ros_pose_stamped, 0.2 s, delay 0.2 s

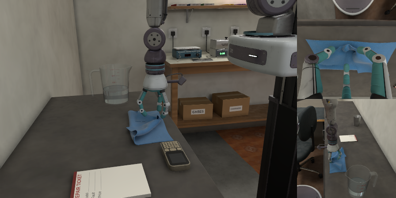R 369 -70 37, 1 0 -100, 50 87 0, 55, tips 0 -36 124, 29 17 123, -29 17 123. Camera 504 660 318, -15 -94 -31, -99 16 -2
pose: {position: {x: 0.3690, y: -0.0701, z: 0.0367}, orientation: {x: 0.258, y: 0.966, z: 0.000, w: 0.004}}
gripper: {position: 0.0548}
thumb: {thumb_x: 0.0000, thumb_y: -0.0356, thumb_z: 0.1236}
index: {index_x: 0.0288, index_y: 0.0167, index_z: 0.1233}
middle: {middle_x: -0.0289, middle_y: 0.0167, middle_z: 0.1235}

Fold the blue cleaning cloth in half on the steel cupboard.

pose: {position: {x: 0.3843, y: -0.0773, z: 0.0551}, orientation: {x: 0.258, y: 0.966, z: -0.001, w: 0.003}}
gripper: {position: 0.0806}
thumb: {thumb_x: 0.0000, thumb_y: -0.0466, thumb_z: 0.1232}
index: {index_x: 0.0412, index_y: 0.0235, index_z: 0.1229}
middle: {middle_x: -0.0406, middle_y: 0.0235, middle_z: 0.1232}
